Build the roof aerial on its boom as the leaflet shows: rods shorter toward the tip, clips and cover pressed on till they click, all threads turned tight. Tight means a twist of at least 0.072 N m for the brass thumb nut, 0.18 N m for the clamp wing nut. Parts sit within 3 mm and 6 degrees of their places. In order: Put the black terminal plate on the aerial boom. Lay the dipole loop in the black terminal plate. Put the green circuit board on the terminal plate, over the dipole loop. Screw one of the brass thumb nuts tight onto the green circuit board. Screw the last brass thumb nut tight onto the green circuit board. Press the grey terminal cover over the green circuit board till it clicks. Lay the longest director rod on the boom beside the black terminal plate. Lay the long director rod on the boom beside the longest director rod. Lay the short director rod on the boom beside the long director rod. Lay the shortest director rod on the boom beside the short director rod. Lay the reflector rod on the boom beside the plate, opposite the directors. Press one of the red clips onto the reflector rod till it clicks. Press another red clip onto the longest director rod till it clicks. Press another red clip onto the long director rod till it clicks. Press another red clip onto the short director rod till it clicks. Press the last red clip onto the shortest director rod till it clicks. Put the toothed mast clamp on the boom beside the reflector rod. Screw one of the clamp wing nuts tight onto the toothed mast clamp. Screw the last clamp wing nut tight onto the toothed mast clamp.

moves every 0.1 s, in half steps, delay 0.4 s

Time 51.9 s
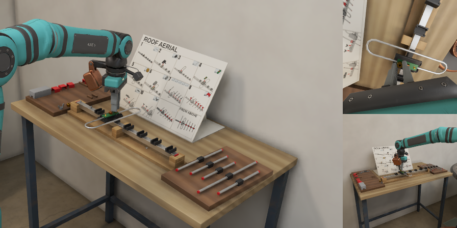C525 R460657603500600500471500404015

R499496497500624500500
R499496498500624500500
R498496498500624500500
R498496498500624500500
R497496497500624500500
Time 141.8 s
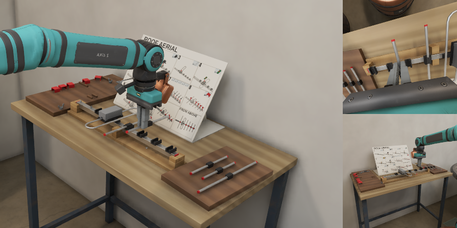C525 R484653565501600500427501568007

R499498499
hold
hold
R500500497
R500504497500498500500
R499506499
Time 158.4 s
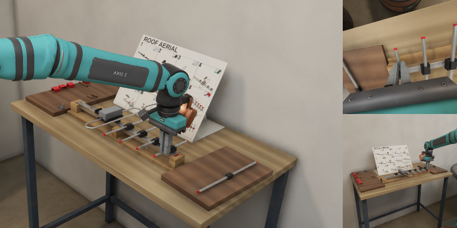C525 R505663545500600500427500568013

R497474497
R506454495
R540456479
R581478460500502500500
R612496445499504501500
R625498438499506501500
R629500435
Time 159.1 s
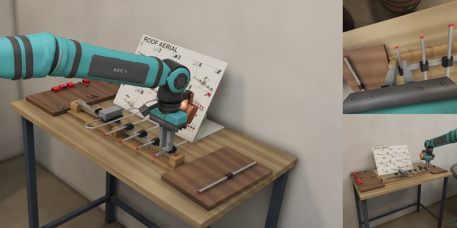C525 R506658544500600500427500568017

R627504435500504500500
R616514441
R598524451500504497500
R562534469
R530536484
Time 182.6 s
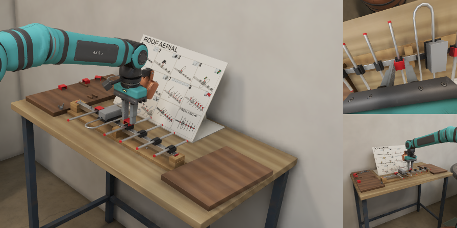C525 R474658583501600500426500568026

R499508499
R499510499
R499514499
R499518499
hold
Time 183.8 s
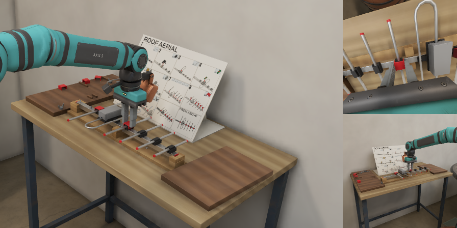C525 R474661583500600500426500568026

R499494499
hold
hold
R499494499500500500510
R499494499500500500509
hold
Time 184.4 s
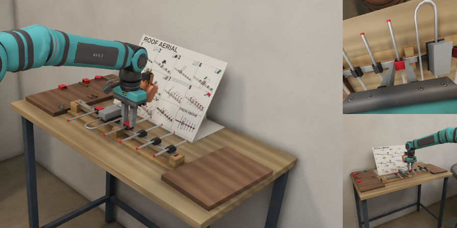C525 R474661583500600500426500568026

hold
hold
R499498496
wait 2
R499498499
hold
R497492500
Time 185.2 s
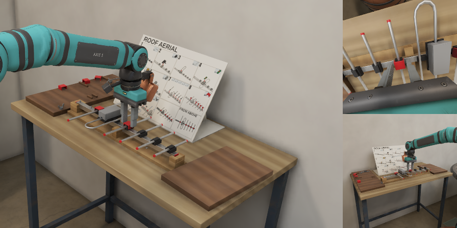C525 R474660583500600500426500568035

R496470501
R490450512
R470444544
R450450579500502500500
R430466607500504500500
R424478619501506501500
R420490625501508501500
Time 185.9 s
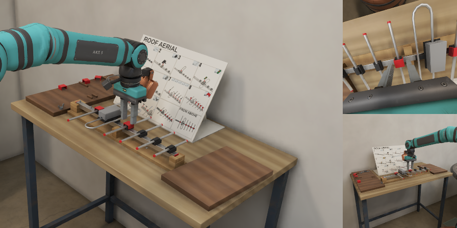C525 R473656584500600500426500568035

R420494624501508501500
R418498625501508501500
R419498625501506501503
R422498627503506500500
R424498629503506500500
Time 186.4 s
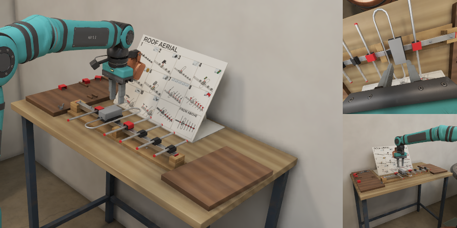C525 R459649607500600500429500570035

R427498631501508501500
R431498632501508501500
R436498635501508501500
R440498636500508500500
R446500638500508500500
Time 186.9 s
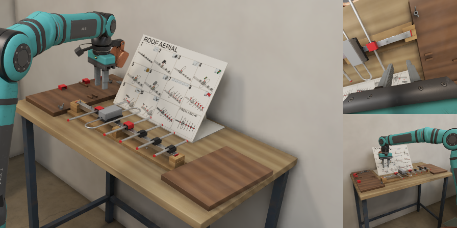C525 R441649636501600500433500574035

R449504640502506501500
R455512639502506501500
R457526632502506501500
R465550610
R474566581
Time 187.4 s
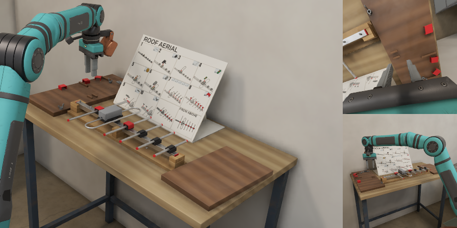C525 R427649668501600500437501578038

R485566544
R494552518
R499528502
hold
hold
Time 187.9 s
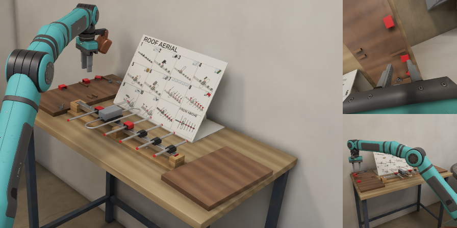C525 R418657695500600500440500580038

hold
R498508499
R497518500
R497524500
R498520499
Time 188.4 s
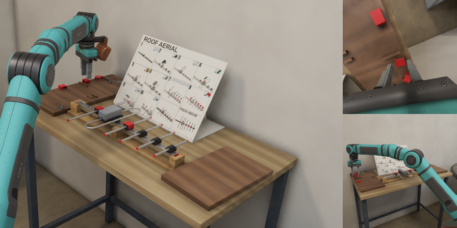C525 R418665698500600500440500580038

hold
R498502496
hold
hold
R498496499
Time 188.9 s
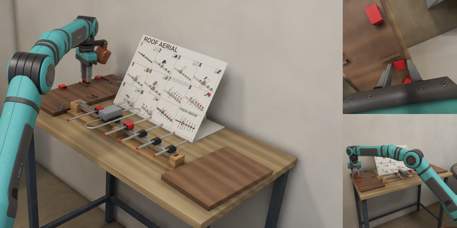C525 R418669698500600500440500580038

R498496499500500500477
hold
hold
hold
hold
hold
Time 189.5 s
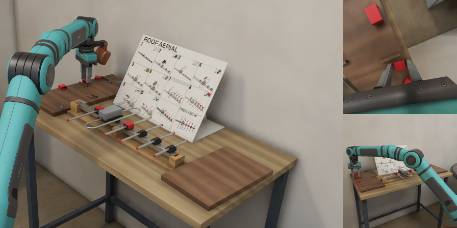C525 R417670698500600500440500580028

R501472496
R503444490
R508414469
R514402441
R525412406501498498500
R534436378500496500500
R540466363498494499500
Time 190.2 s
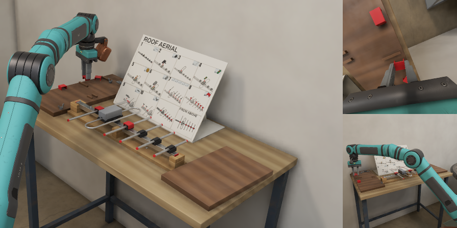C525 R418664697500600500440500580026

R544484357498494499500
R551494357498492499500
R555496357
R563496360500494500500
R567496363500494500500
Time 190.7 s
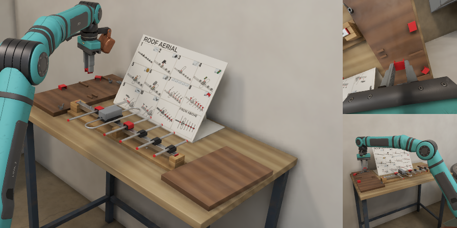C525 R425649673500600500438500579026

R572496365500494500500
R577496368498494499500
R580496370500494497500
R582496372500492497500
R584496373
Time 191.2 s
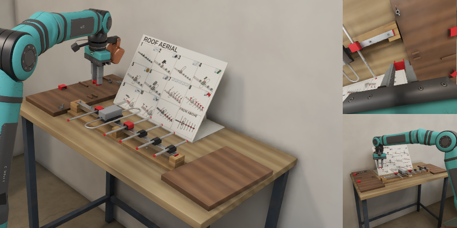C525 R439649642500600500434499575026

R585496374499494499500
R585496374499494499500
R584496373499492499500
R584500372
R585504375499494499500
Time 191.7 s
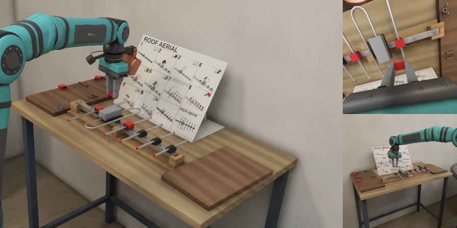C525 R458649613500600501431499572026

R577510384
R569516399
R548526428
R528530457
R511524482
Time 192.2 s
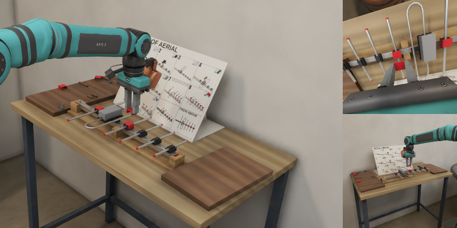C525 R477650584500600501427499568026

hold
hold
hold
hold
R499500499
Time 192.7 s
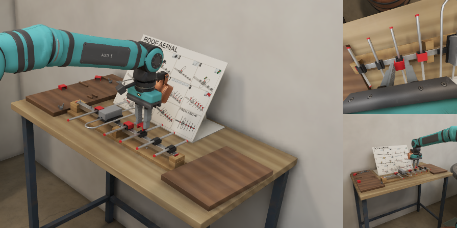C525 R486656572500600500427500568026

R499502499
R499506499
R499508499
R499510499
R499510499
R499508499
R499508499
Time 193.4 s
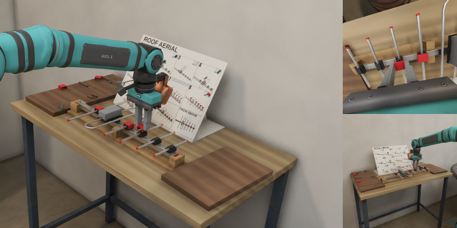C525 R486657572500600500427500568026

R497508497
R497510497
R499510499
R499510499
R499514499
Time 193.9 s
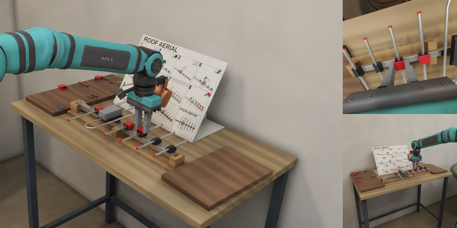C525 R486660572501600500427500568026

R499518499
hold
hold
R499510499
R499502499
R499498499
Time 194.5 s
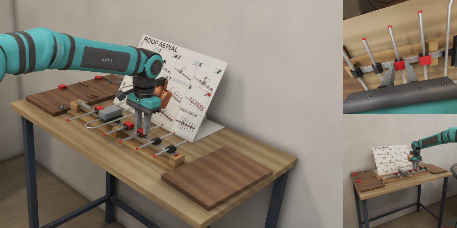C525 R486661572501600500427500568026

R499494499
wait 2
R497494497501500499510
R497494497500498500509
hold
R499498499500500500500
hold
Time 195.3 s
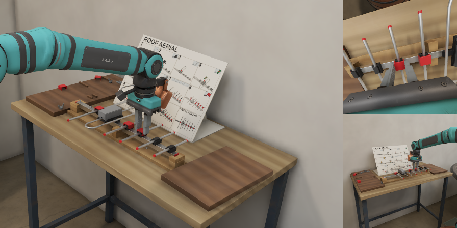C525 R486661572500600500427500568026

hold
hold
hold
R497474500
R493452510
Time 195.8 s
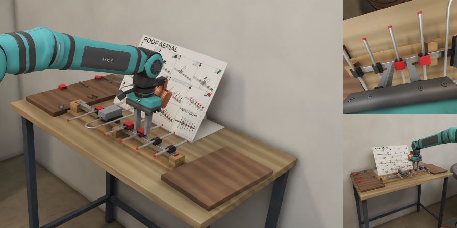C525 R485660572500600500427500568035

R472440537
R451446570500498500500
R431462596500490500500
R422478610500484500500
R417490617500480500500
R415494620501478502500
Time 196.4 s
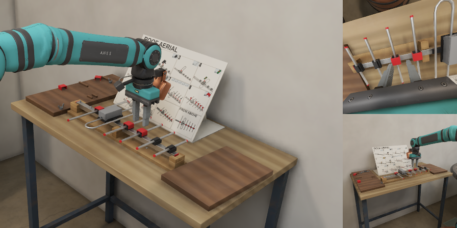C525 R483653576500600500427500568035

R416496619501478502500
R416498619501478502500
R415498618501478502500
R415498620501478502503
R418498622503478501500
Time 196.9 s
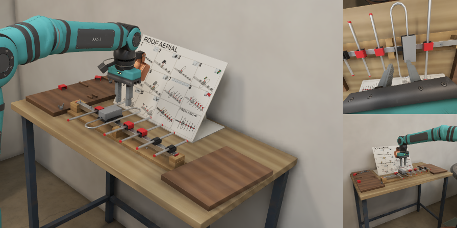C525 R465649602501600500418501557035

R421498624503478501500
R428500626501478502500
R435500630501478502500
R444500633500478500500
R452498637502478499500
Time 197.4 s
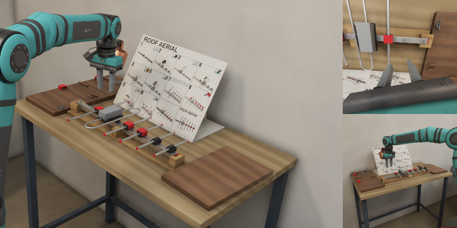C525 R446649630501600500409501542038

R461498639502480499500
R470498642501478502500
R481500643500478502500
R486504642500478502500
R492514636502480500500
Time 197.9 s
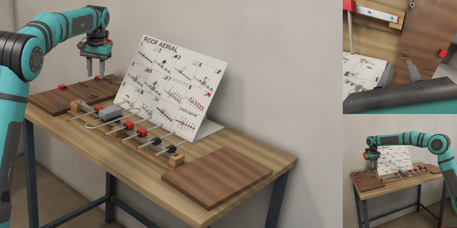C525 R433649660501600500403501526038

R494522626502482500500
R494540609
R495560589
R496566556500498500500
R500558528
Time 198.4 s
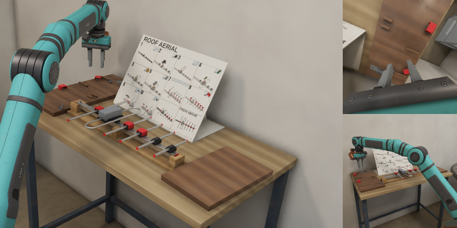C525 R429650693500600500400500510038

R500536506
hold
hold
hold
R498508500
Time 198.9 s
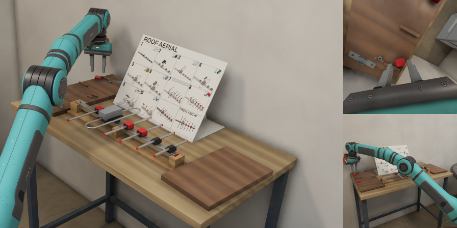C525 R429663708500600500400500506038

R498520500
R498524500
R498520498
hold
R498502496
hold
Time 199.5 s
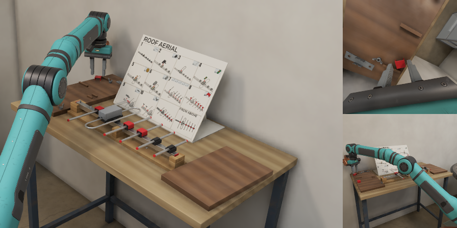C525 R429666709500600500400500506038

hold
hold
R498496498502500500477
hold
hold
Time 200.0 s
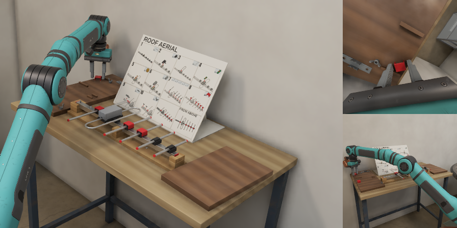C525 R428670708500600500400500506038

hold
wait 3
R500472496
R499446488
R500418466
R503408440500502500500
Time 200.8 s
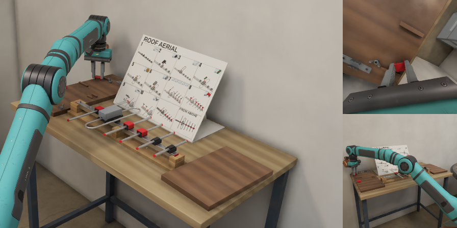C525 R428669709500600501400500506026

R505416410500506500500
R505438385500512500500
R505462369500518500500
R507476357500520500500
R512488353498520500500
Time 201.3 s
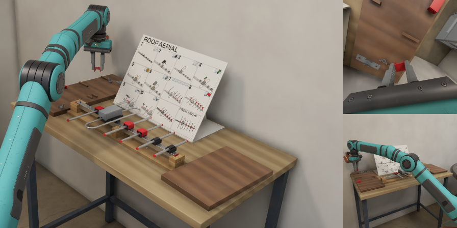C525 R429656702500600501400500507026

R519494351498520500500
R527496354498520500500
R537496354500520500500
R548496357500520500500
R558496362500520500500
